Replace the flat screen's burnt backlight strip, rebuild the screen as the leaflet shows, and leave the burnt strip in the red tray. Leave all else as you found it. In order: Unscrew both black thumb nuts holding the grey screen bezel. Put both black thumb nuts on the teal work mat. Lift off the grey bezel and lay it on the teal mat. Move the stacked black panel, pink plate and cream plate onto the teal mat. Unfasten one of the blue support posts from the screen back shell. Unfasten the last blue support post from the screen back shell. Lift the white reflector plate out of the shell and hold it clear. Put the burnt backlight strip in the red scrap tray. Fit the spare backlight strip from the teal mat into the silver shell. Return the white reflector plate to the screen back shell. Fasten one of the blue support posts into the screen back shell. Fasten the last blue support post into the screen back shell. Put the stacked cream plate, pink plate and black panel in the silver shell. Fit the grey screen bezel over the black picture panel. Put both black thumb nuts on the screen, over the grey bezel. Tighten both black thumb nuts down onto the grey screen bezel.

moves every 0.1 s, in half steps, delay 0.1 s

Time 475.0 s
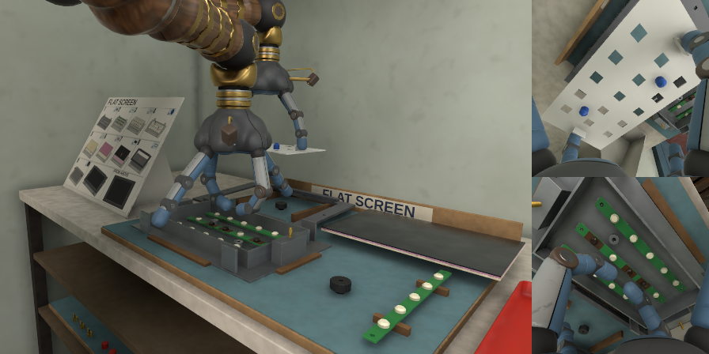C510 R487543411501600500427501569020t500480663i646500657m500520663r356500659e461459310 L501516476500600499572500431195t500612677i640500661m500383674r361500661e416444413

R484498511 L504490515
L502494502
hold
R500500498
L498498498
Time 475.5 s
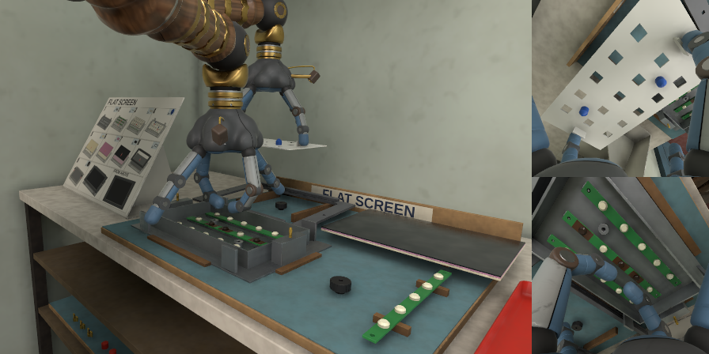C510 R484543414501600501427500569020t500480663i646500657m500520663r356500659e462458312 L502514480500600500572500431195t500612677i640500661m500383674r361500661e419441416

hold
R500498498 L498498498
hold
L499496496
hold
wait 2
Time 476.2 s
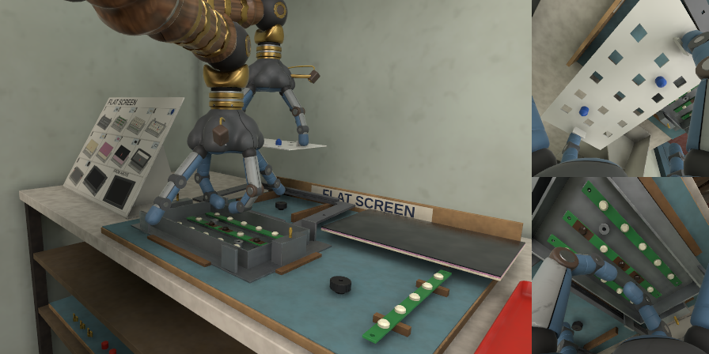C510 R485543414501600501427500569020t500480663i646500657m500520663r356500659e462458312 L502514479500600500572500431195t500612677i640500661m500383674r361500661e419442416

R499514496t500501499i499500501m500499499
R497530495t500503498i496500504m500494497r501500500
R497526495t500501500i499500501m500498499r499500498
R499518496502500498500t500504498i495500504m500494496r501500500
R499514496t500499502i502500498m500502502r495500496
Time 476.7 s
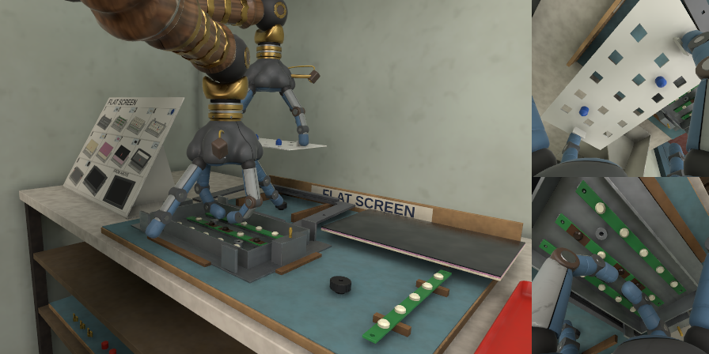C510 R484548414501600501427500569015t500482662i644500659m500516661r360500662e462458312 L502514480500600500572500431195t500612677i640500661m500383674r361500661e419442416

R499514496r492500493
R498512500t500498502
R498510500r496500496
R500506498
hold
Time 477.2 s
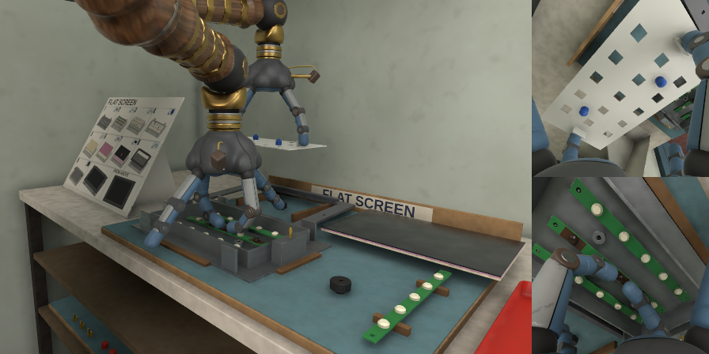C510 R484552413501600502427500569017t500481663i646500657m500518663r353500657e462458313 L502514479500600500572500431195t500612677i640500661m500383674r361500661e419442416

hold
Rt500502500m500498500
R498500498t500505500m500495500
hold
R498500498t500505500m500495500
Rt500505500m500495500
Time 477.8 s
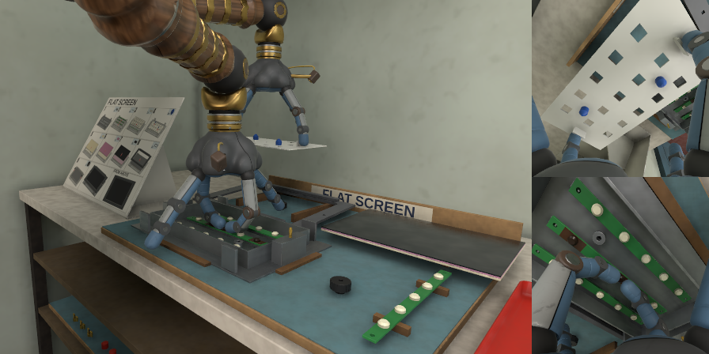C510 R484552413501600502427500569009t500486662i646500657m500514663r354500657e462458313 L502514480500600500572500431195t500612677i640500661m500383674r361500661e419442416

hold
Rt500500499i499500501m500498498r501500501
Rt500502497i495500504m500495496r505500504
Ri493500506r507500506
Rt500504498i492500506r508500506
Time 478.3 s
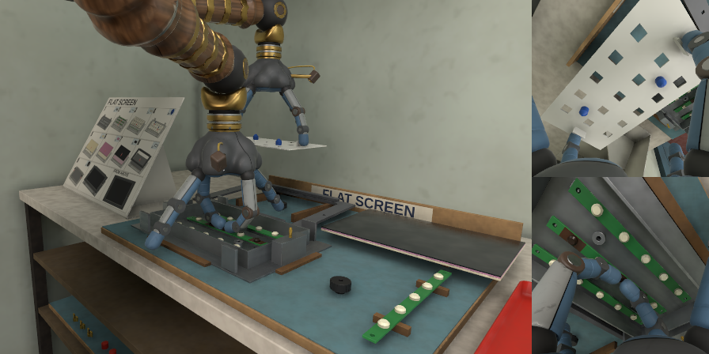C510 R484552413501600502427500569005t500488662i644500659m500512663r356500659e462458313 L502514480500600500572500431195t500612677i640500661m500383674r361500661e419442416

Ri492500506r508500506
Ri492500506m500495497r508500506
Ri493500505r506500505
Ri502500498r498500498
Ri502500499r498500498
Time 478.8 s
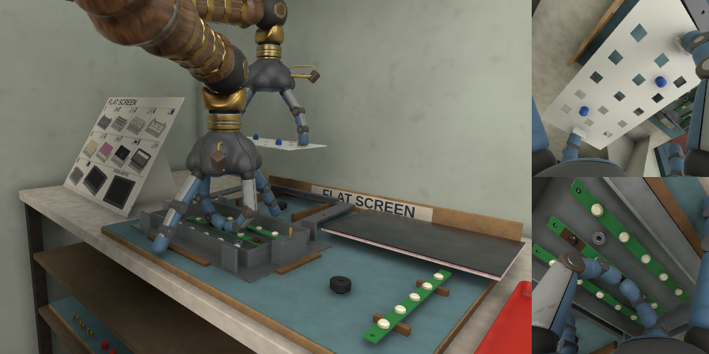C510 R484552413501600502427500569005t500488663i632500668m500513663r367500668e462458313 L502514479500600500572500431195t500612677i640500661m500383674r361500661e419442416

Ri502500499r498500499
Ri502500498r498500498
hold
Ri502500498r498500498
Rr498500498
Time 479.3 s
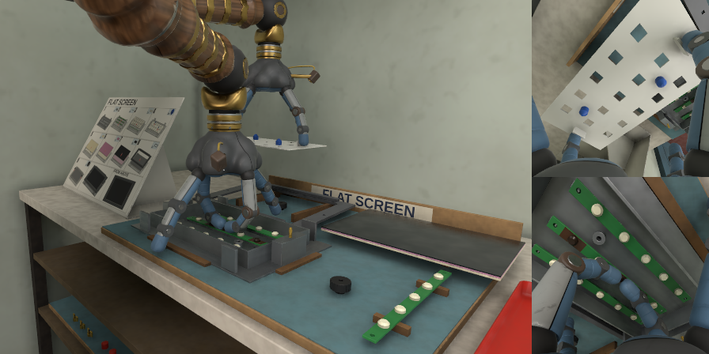C510 R484552413501600502427500569005t500488663i636500665m500513663r364500665e462458313 L502514479500600500572500431195t500612677i640500661m500383674r361500661e419442416

hold
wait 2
R498494498i503500497r497500497
R498488498
R500484498
R500482498i503500497 L498498498
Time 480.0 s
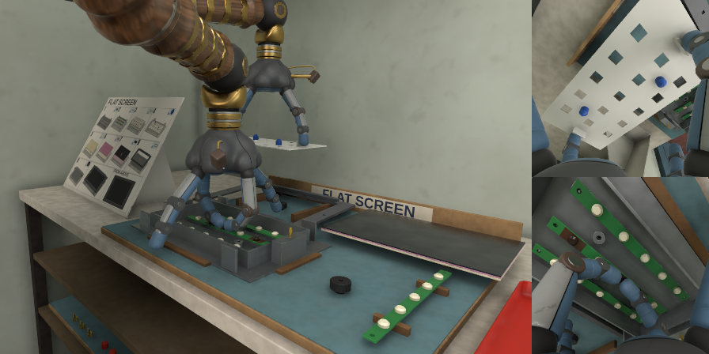C510 R484552413501600502427500569005t500488663i638500663m500513663r361500662e462458312 L502514480500600500572500431195t500612677i640500661m500383674r361500661e419442416

R500476500i501500498
R500472498
R503466494500504500500
R510462488500510500500
R525468476500518500500
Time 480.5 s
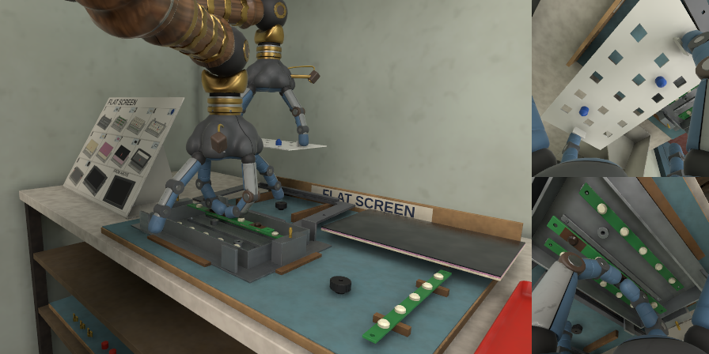C510 R485544413501600502428500570005t500488663i639500661m500513663r360500661e461459311 L502514480500600500572500431195t500612677i640500661m500383674r361500661e419442416

R541480462500528502500
R558488449500540502500
R572494437498550502500
R579498433498554500500
R579500429500556500500
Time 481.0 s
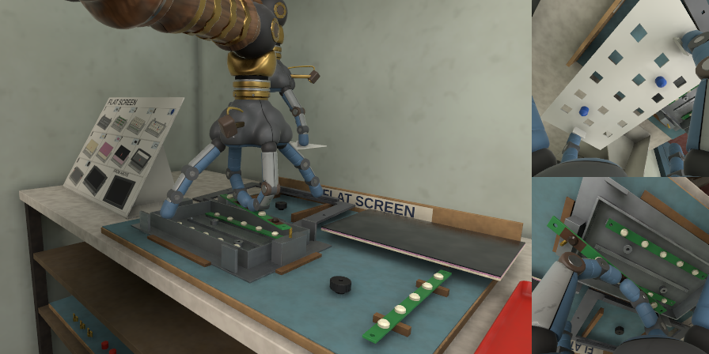C510 R498539402500600501454499589005t500488663i639500661m500513663r360500660e458460304 L502514480500600500572500431195t500612677i640500661m500383674r361500661e419442416

R579500429500556500500
R579498429498556500500
R581498429498556502500
R581500431498556502500
R581502431498552500500
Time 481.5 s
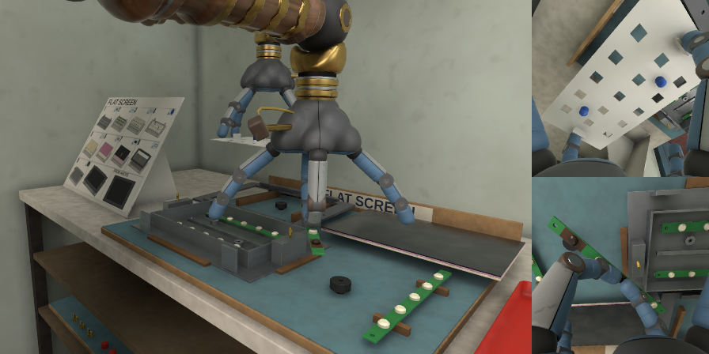C510 R521539382500600501508499600005t500488663i639500661m500513663r360500660e457461299 L502514479500600500572500431195t500612677i640500661m500383674r361500661e419442416

R579502431500546500500
R574504434500538500500
R570506437500530500500
R568510439500524500500
R570510439500520502500
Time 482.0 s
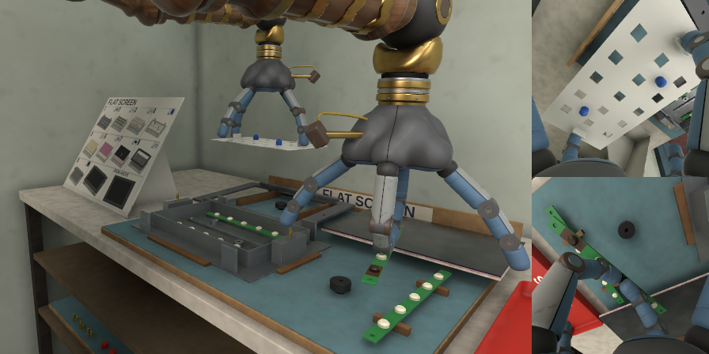C510 R543541363499600501548499588005t500488663i639500661m500513663r360500660e462461298 L502514479500600500572500431195t500612677i640500661m500383674r361500661e419442416

R570510439502518502500
R570510437502518500500
R567510441500518500500
R560508446500518502500
R548506456500514500500
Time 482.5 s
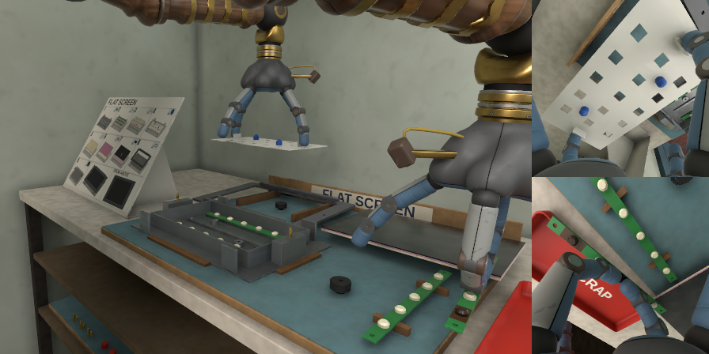C510 R563545347497600503563500577005t500488663i639500661m500513663r360500660e472459299 L503514479500600500572500431195t500612677i640500661m500383674r361500661e419442416

R531504471500508500500
R513500486500504500500
R503496496
hold
hold
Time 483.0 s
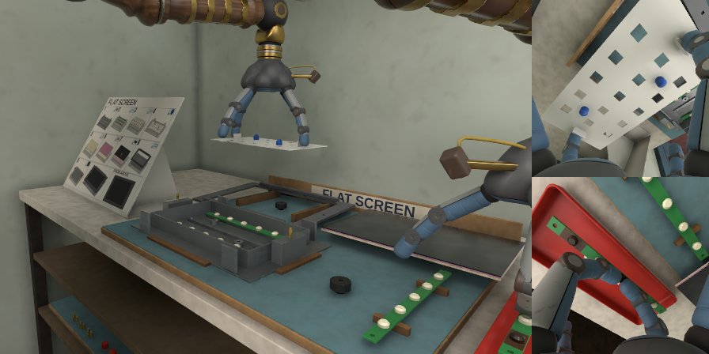C510 R571546340495600504569500572005t500488663i639500661m500513663r360500660e478457299 L503514479500600500572500431195t500612677i640500661m500383674r361500661e419442416

hold
hold
R496498501
hold
hold
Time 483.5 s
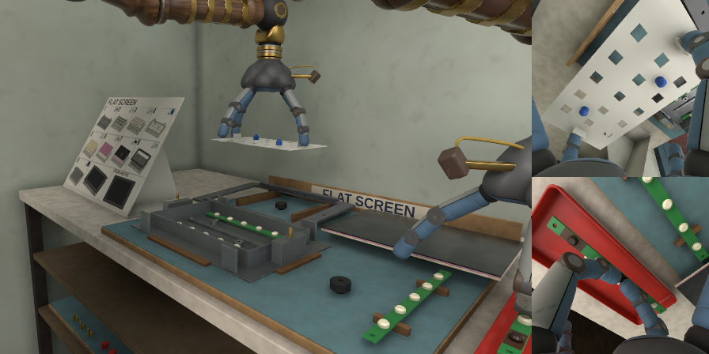C510 R571546340496600504569500572005t500488663i639500661m500513663r360500660e478457299 L503514479500600500572500431195t500612677i640500661m500383674r361500661e419442416

hold
R498512502
R499528504500500498500
R499534504
R498530502
R498522502
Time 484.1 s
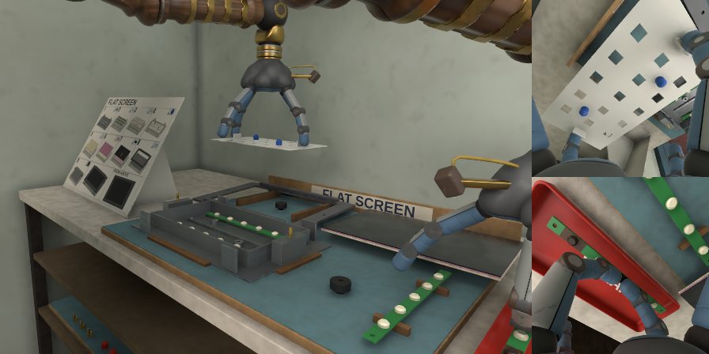C510 R571551340496600504569500572005t500488663i639500661m500513663r360500660e479457300 L502514479500600500572500431195t500612677i640500661m500383674r361500661e419442416

R498514500
R498508500
R498506500
hold
hold
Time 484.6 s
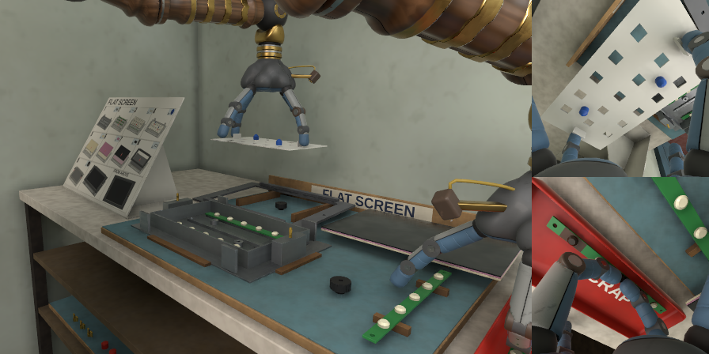C510 R571556341496600504569500572005t500488663i639500661m500513663r360500660e480456300 L502514479500600500572500431195t500612677i640500661m500383674r361500661e419442416

hold
Rt500503498i501500500m500496497
Rt500501499m500499499
R498496500t500499500i499500500m500501500
R498492500t500498500m500502500
R496480499t500497500i499500500m500503500
R496466499t500494500i503500499m500506500r498500499
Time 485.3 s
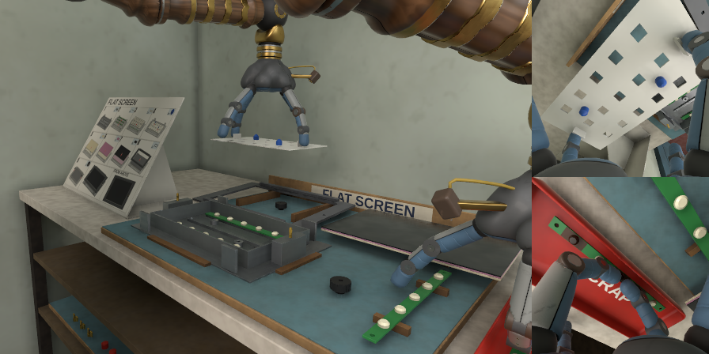C510 R571555340496600504569500572007t500487663i637500662m500514663r360500660e480456300 L503514479500600500572500431195t500612677i640500661m500383674r361500661e419442416

R493460503i505500498r496500498
R485460505498500500500i506500497r496500498
R476464512i504500498r497500499
R466470520498500500500
R450480528498500498500i501500499
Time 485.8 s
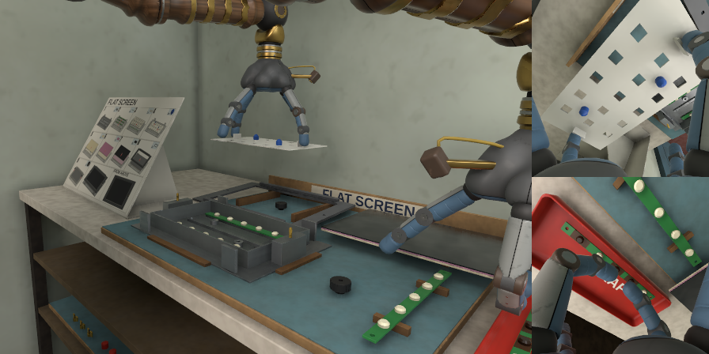C510 R567545342497600503569500572018t500482663i645500658m500519663r354500658e475458299 L502514479500600500572500431195t500612677i640500661m500383674r361500661e419442416

R437488534496500497500
R433494537496498497500
R437500536498498498500
R448506530498500498500
R460512521
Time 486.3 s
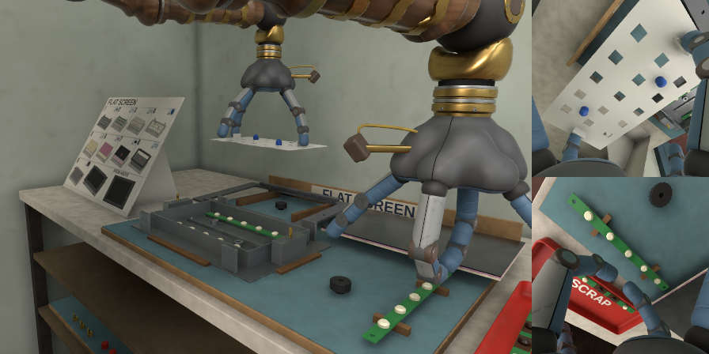C510 R551543352500600500569500573018t500482663i645500658m500519663r354500658e463460297 L502514479500600500572500431195t500612677i640500661m500383674r361500661e419442416

R476518512r500500499
R487520504
R496510501
R498502500500500500500
Rr499500500
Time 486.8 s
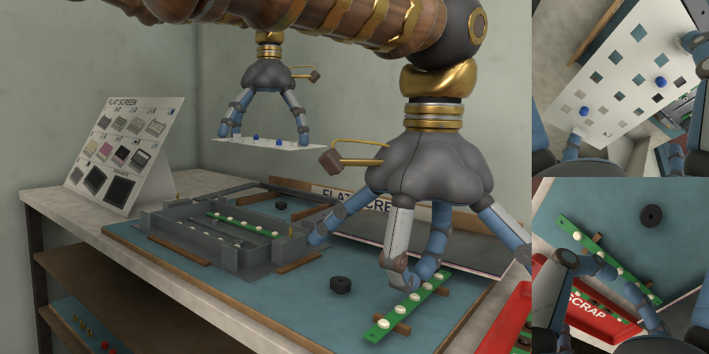C510 R547547354500600500569500573018t500482663i645500657m500519663r355500657e460461297 L503514479500600500572500431195t500612677i640500661m500383674r361500661e419441416

Rr500500501
Rr500500501
R498506500
R498514498
R498514498
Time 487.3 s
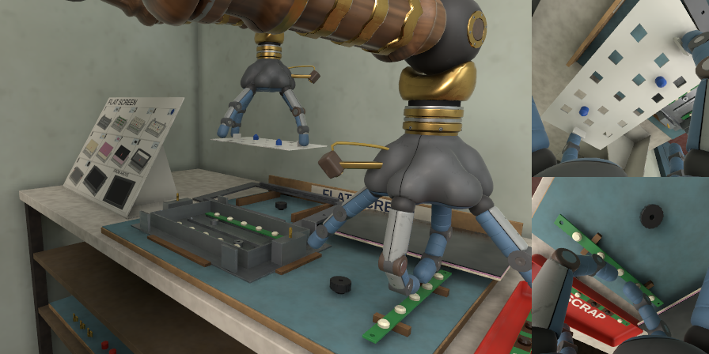C510 R547548354500600500569500572018t500482663i645500657m500519663r354500658e461461297 L502514479500600500572500431195t500612677i640500661m500383674r361500661e419442416

R498512500
R498512500
R498510500
hold
hold
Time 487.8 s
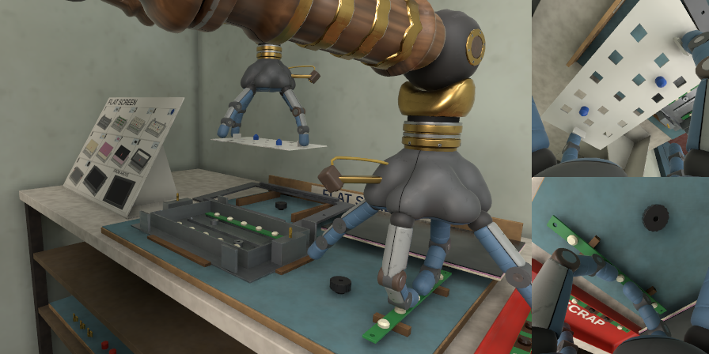C510 R547552354500600500569500573018t500482663i645500657m500519663r355500659e461461297 L502514479500600500572500431195t500612677i640500661m500383674r361500661e419442416

hold
hold
R498500498t500499500
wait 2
Rt500502500m500497500
Rt500504500m500495500
hold
R498500500t500504500m500495500
Rt500504500m500495500
Rt500504501
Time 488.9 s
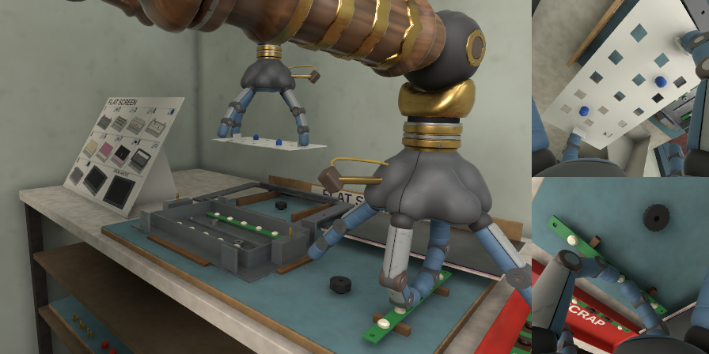C510 R547552354500600500569500573010t500485662i645500657m500514663r355500659e461461297 L502514479500600500572500431195t500612677i640500661m500383674r361500661e419442416

Rt500504500m500501500
Rt500501499i500500501m500498498
Rt500502497i497500503m500494495r502500502
Ri494500505r505500504
Ri492500506m500494497r507500506
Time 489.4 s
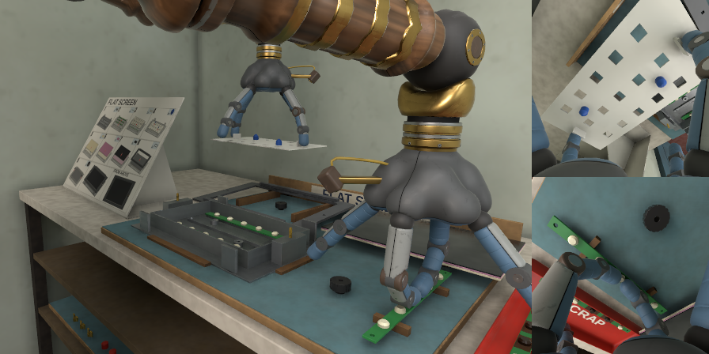C510 R547552354500600500569500572005t500488663i646500658m500513663r355500659e461461297 L502514479500600500572500431195t500612677i640500661m500383674r361500661e419441416

Rt500503498i492500506r506500505
R496500497i492500506r506500505
Ri493500505r503500503
Ri493500505
Ri502500498r498500499
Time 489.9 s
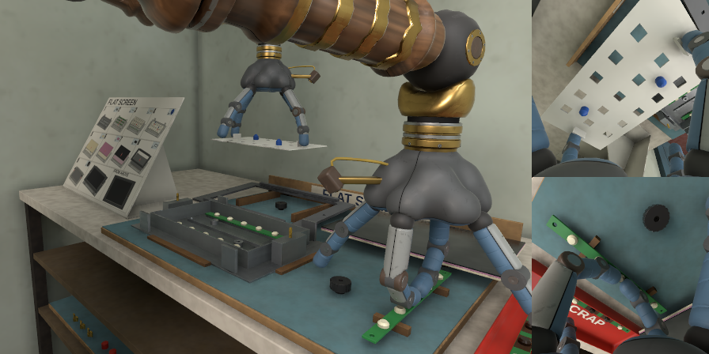C510 R547552354500600500569500573005t500487662i634500667m500512663r364500666e461461297 L502514479500600500572500431195t500612677i640500661m500383674r361500661e419442416

Ri502500498r498500499
Ri502500499
Ri502500498r498500499
Rr498500499
hold
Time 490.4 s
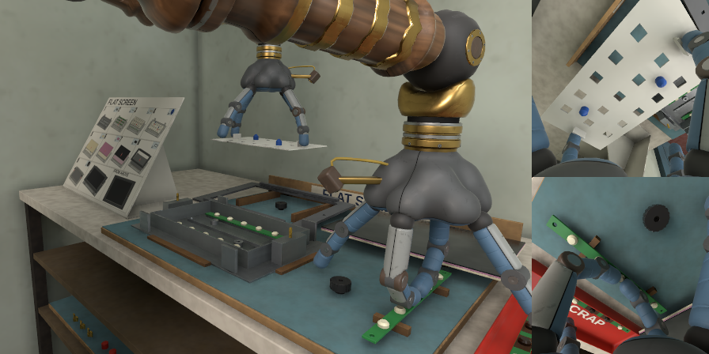C510 R547552354500600500569500573005t500487662i634500666m500512663r363500665e461461297 L502514479500600500572500431195t500612677i640500661m500383674r361500661e419442416

hold
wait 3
R496494497i503500497r497500497
R495486495
R496472497i504500497
R498460500500498500500i503500497r497500497
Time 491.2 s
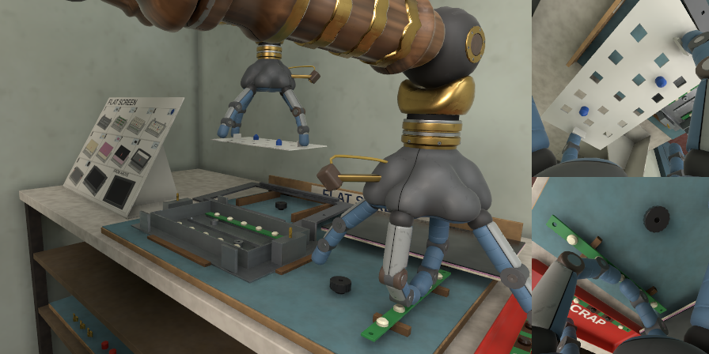C510 R546551353500600500569500573005t500487663i637500663m500512663r363500665e460461297 L502514479500600500572500431195t500612677i640500661m500383674r361500661e419442416

R493454507500492500500r497500497
R485458514500482500500r497500498
R473468526500466502500
R459478536500452502500
R445486549500434500500
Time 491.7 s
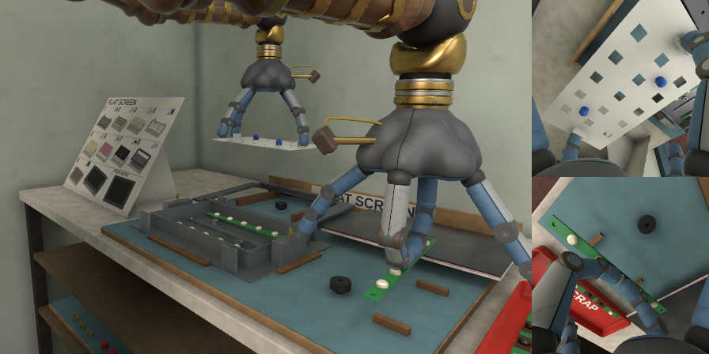C510 R543541357500600500557500582005t500487663i639500661m500512663r364500666e458461296 L502514479500600500572500431195t500612677i640500661m500383674r361500661e419441416

R434494562500418500500
R429496567500412500500
R427496568500410500500
R425498570500412500500
R425498570500416500500
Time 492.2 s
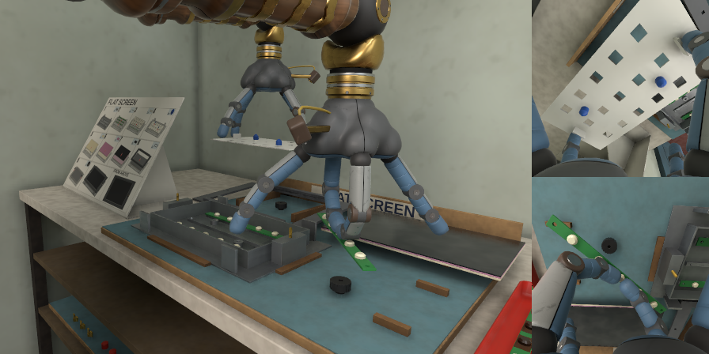C510 R528539372500600500492500600005t500487663i639500661m500512663r362500665e454461297 L502514479500600500572500431195t500612677i640500661m500383674r361500661e419441416

R427500567502432500500
R430500565502450500500
R432502561502466500500
R435502558502480500500
R437502556502492500500
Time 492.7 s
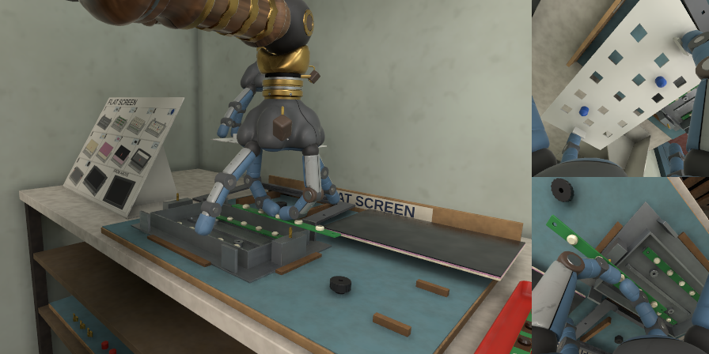C510 R507539391501600500432501573005t500487663i639500661m500512663r362500665e455461301 L502514479500600500572500431195t500612677i640500661m500383674r361500661e419441416

R437502556502498500500
R440506554
R446508552e523494530
R457512539502500500500e522494524
R472514523
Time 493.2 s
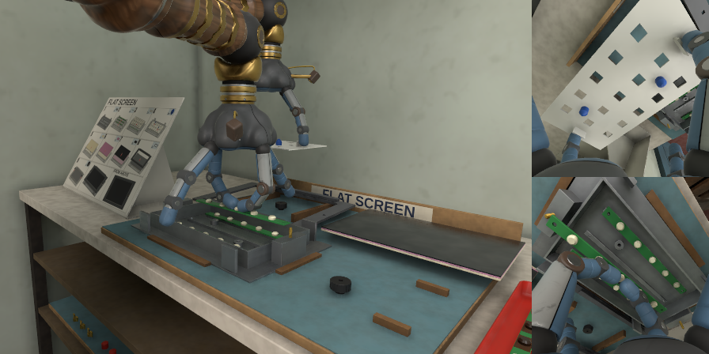C510 R489541409501600500427501569005t500487663i639500661m500512663r362500665e459460309 L502514480500600500572500431195t500612677i640500661m500383674r361500661e419442416

R479518517
R486524510502500500500
R493528503
R498526500
R500514498
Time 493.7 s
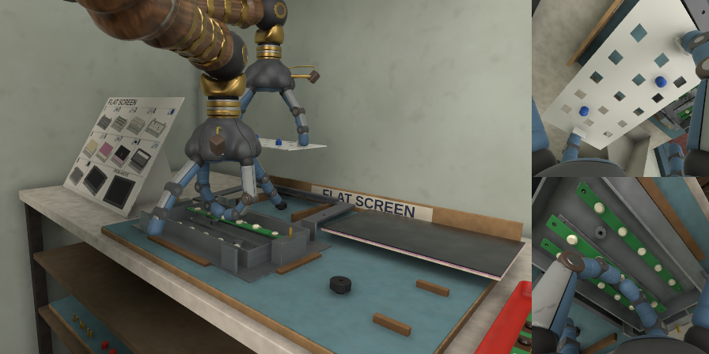C510 R484548414501600501428501569005t500487663i639500661m500512663r362500665e461459312 L502514480500600500572500431195t500612677i640500661m500383674r361500661e419442416

hold
hold
hold
hold
hold
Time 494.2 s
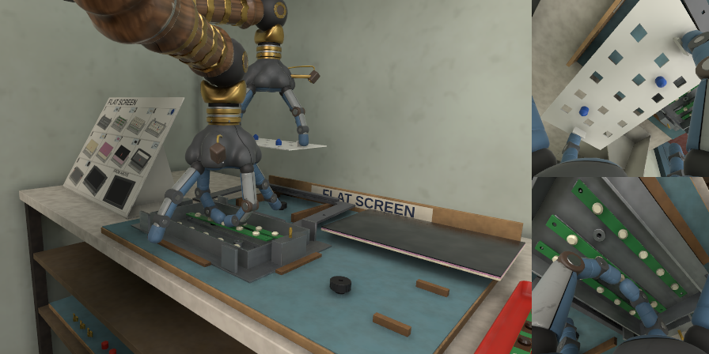C510 R484550414501600501428500569005t500487663i639500661m500512663r362500665e461459312 L502514480500600500572500431195t500612677i640500661m500383674r361500661e419442416

R500500498
hold
R500498498
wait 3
R498502500
R498506500
R498508500
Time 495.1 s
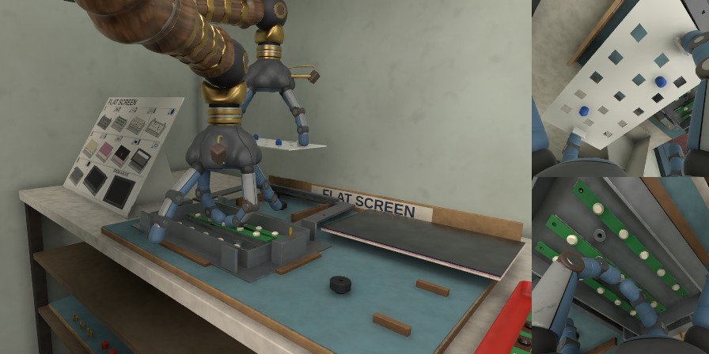C510 R484550414501600501428500569005t500487663i639500661m500512663r362500665e462459313 L502514480500600500572500431195t500612677i640500661m500383674r361500661e419442416

R498506498
R498504498
R500502498
R502500500
hold
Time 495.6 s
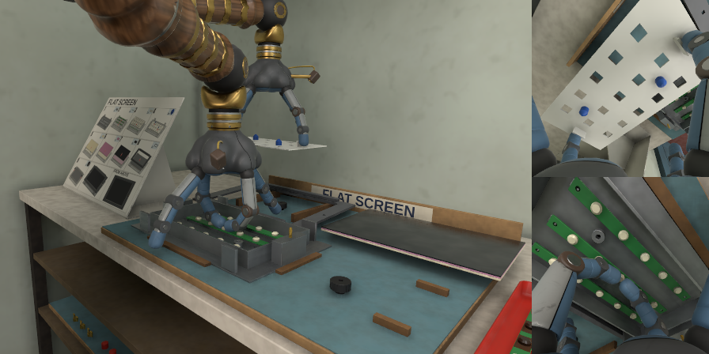C510 R484552414501600501428500569005t500487663i639500661m500512663r362500665e462458313 L502514480500600500572500431195t500612677i640500661m500383674r361500661e419442416

R498498498
R497498495
R495498495
R495500495
R498500498
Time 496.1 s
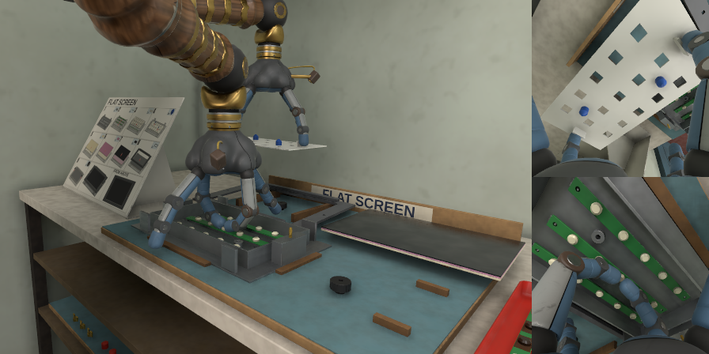C510 R484552414501600501428500569005t500487663i639500661m500512663r362500665e462458313 L502514480500600500572500431195t500612677i640500661m500383674r361500661e419442416

R500500500
R500500500
R500500498
R500500498
hold
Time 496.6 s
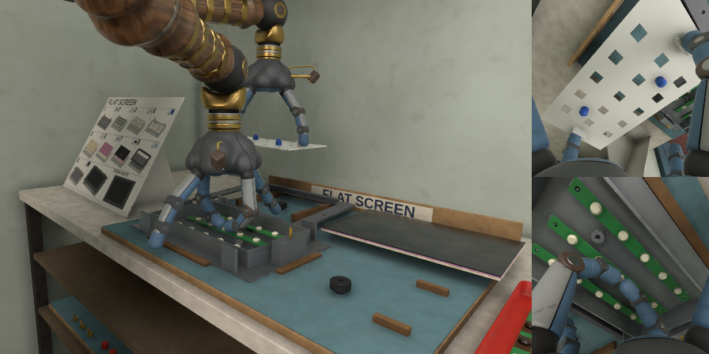C510 R484552414501600501428500569005t500487663i639500661m500512663r362500665e462458313 L502514480500600500572500431195t500612677i640500661m500383674r361500661e419442416

hold
Rt500502499i501500500m500497499r498500499
Rt500501500i499500500m500499500r499500500
Rt500499500i499500500m500501500
Rt500498500i499500500m500502500
Rt500497500m500503500
Rt500496500i502500499m500505500
Rt500494500i503500499m500507500r495500496
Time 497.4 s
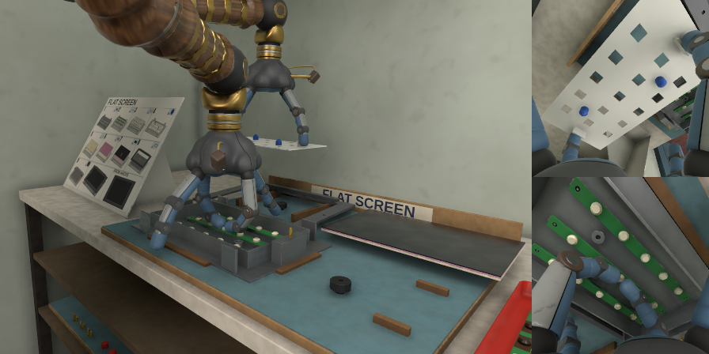C510 R484552414501600501428500569007t500486663i637500662m500512663r364500666e462458313 L502514480500600500572500431195t500612677i640500661m500383674r361500661e419442416

Rt500494500i506500497m500507500r494500495
Rt500497500i502500500m500503500r491500493
Rt500498501i505500497r495500496
R498492498t500500501m500500501r494500494
R498476498t500502499i501500500m500496498r498500498
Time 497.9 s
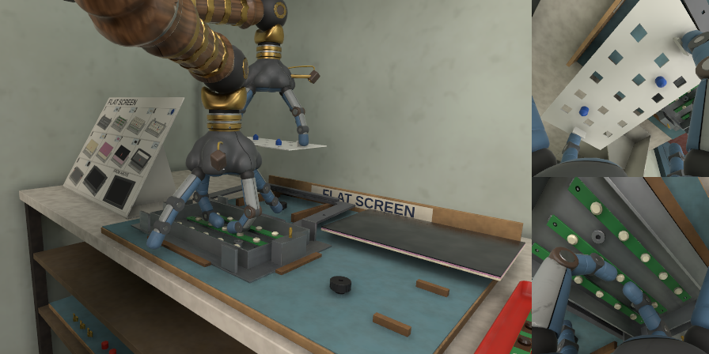C510 R484552414501600501428500569019t500480662i642500660m500519662r358500661e462458313 L502514480500600500572500431195t500612677i640500661m500383674r361500661e419442416

R501462496t500507496i496500504m500490494r502500502
R505458493t500501500i501500499m500500501r498500498
R513460486m500503502 L496500487
R520466479 L491504470
R530472467 L487510449
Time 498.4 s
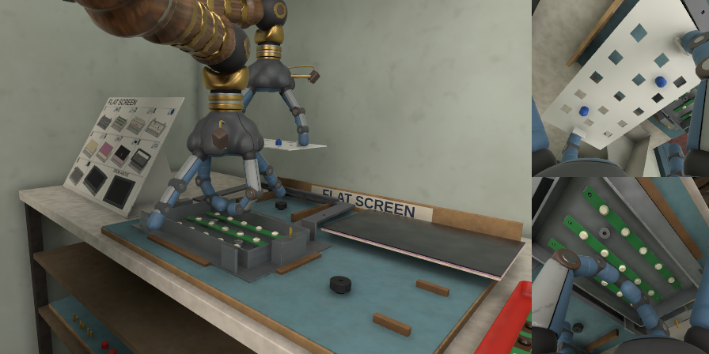C510 R485543412501600501427500569014t500482662i644500659m500516662r356500659e460459310 L502514479500600500572500431195t500612677i640500661m500383674r361500661e418442415

R543478451 L480518428
R556488437 L477522413
R565494430 L474524406
R569498429 L472524404
R570500427 L474526406
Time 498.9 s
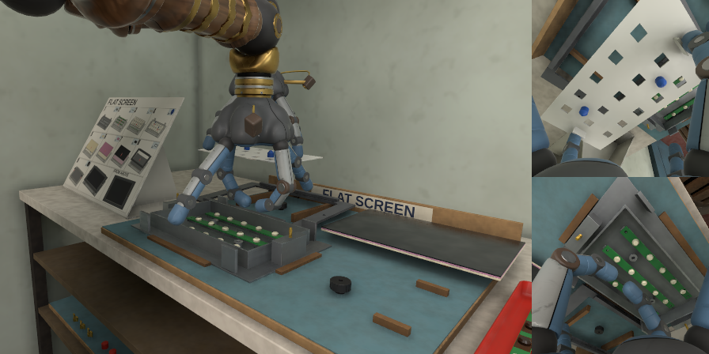C510 R499538398501600502427499569018t500481663i646500657m500518663r354500657e455461302 L497520459501600500572500431195t500612677i640500661m500383674r361500661e408451403

R570500427498500500500 L474526406
R568500427 L474526404
R567498432498502500500 L472526404
R560498437 L472526406
R548498447498500500500 L476528415
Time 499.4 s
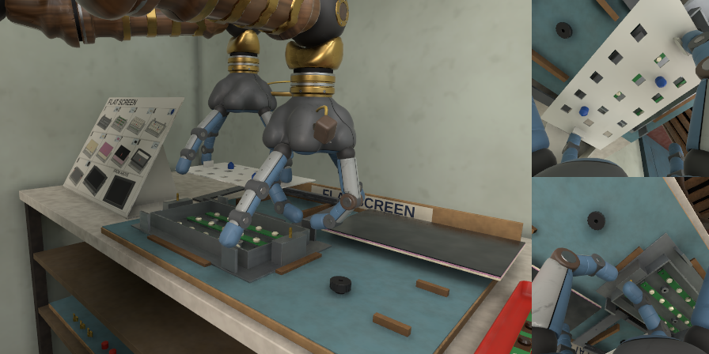C510 R519538378500600501428499569018t500481663i646500657m500519663r354500657e452462297 L490527432500600501572500431195t500612677i640500661m500383674r361500661e393458390

R533498461 L479530431
R520500479 L484532451
R507500493 L490536466
L491538480
L493536491
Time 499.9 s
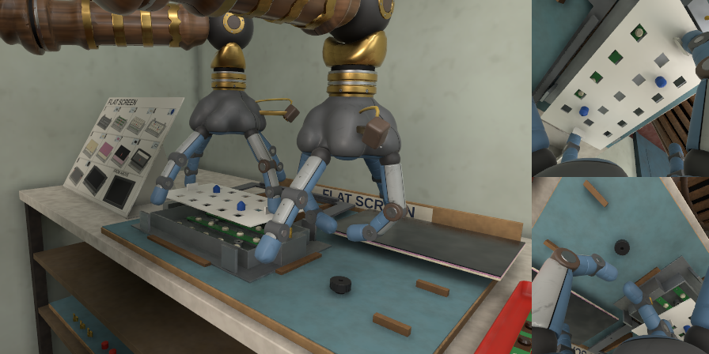C510 R527538369500600501428499569018t500481663i646500657m500519663r354500657e453462296 L485536415500600501572500431195t500612677i640500661m500383674r361500661e385460385

L497524495
L498508498
hold
L498498500
hold
hold
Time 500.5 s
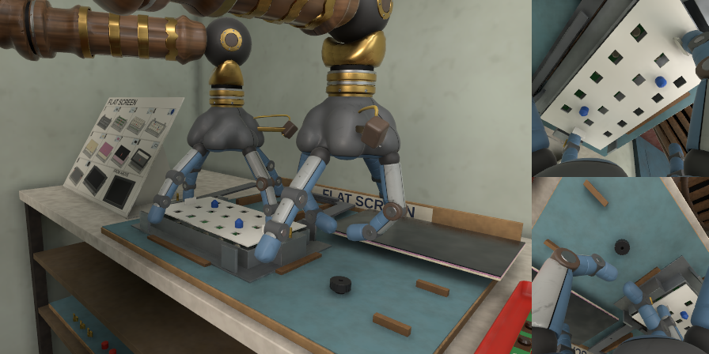C510 R527538369500600501428500569018t500481663i646500657m500519663r354500657e453462296 L485542413500600500572500431195t500612677i640500661m500383674r361500661e385460384

hold
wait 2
L498504500
L500510502
L500514502
L498514500
